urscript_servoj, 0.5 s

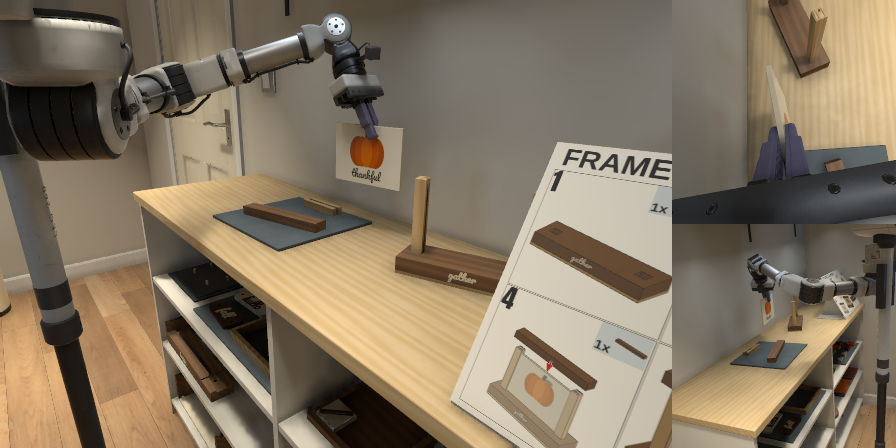R joints -82 92 73 89 66 88 48, 723 249 225, 25 -42 -87, -86 -52 0, 5. Torso joints 669. Base. Camera 395 -586 327, 27 91 -32, 96 -28 0
servoj([-1.4356, 1.6089, 1.2728, 1.5563, 1.1456, 1.5403, 0.8429])
rq_move(243)
set_torso([0.669])
set_base([0.000, 0.000, 0.0000])

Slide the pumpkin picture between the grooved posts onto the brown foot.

servoj([-1.2602, 1.7207, 1.2557, 1.6641, 1.1527, 1.4093, 0.4632])
rq_move(255)
